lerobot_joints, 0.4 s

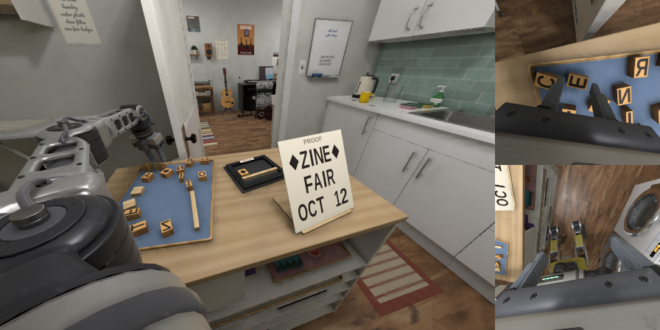R joints 164 32 -117 88 -31 110 -128, 300 -163 430, 0 0 -100, 0 -100 0, 110. L joints 86 89 -88 37 -85 78 -17, 269 783 61, 17 12 -98, 58 -82 0, 45. Torso joints 338. Base. Head 45 32. Camera 103 63 414, 60 60 -52, 71 -71 0
{"right_j1.pos": 164.2, "right_j2.pos": 32.0, "right_j3.pos": -117.3, "right_j4.pos": 88.4, "right_j5.pos": -30.5, "right_j6.pos": 110.5, "right_j7.pos": -127.9, "right_grip.pos": 100, "left_j1.pos": 85.7, "left_j2.pos": 89.4, "left_j3.pos": -87.6, "left_j4.pos": 37.4, "left_j5.pos": -84.9, "left_j6.pos": 77.5, "left_j7.pos": -17.2, "left_grip.pos": 41, "t1.pos": 338.1, "forward.pos": 0.0, "left.pos": 0.0, "turn_left.pos": 0.0, "pan.pos": 45.0, "tilt.pos": 31.6}

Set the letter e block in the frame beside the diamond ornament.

{"right_j1.pos": 164.2, "right_j2.pos": 32.0, "right_j3.pos": -117.3, "right_j4.pos": 88.4, "right_j5.pos": -30.5, "right_j6.pos": 110.5, "right_j7.pos": -127.9, "right_grip.pos": 100, "left_j1.pos": 82.7, "left_j2.pos": 88.8, "left_j3.pos": -89.6, "left_j4.pos": 36.8, "left_j5.pos": -80.9, "left_j6.pos": 74.5, "left_j7.pos": -17.6, "left_grip.pos": 48, "t1.pos": 338.1, "forward.pos": 0.0, "left.pos": 0.0, "turn_left.pos": 0.0, "pan.pos": 44.9, "tilt.pos": 31.6}
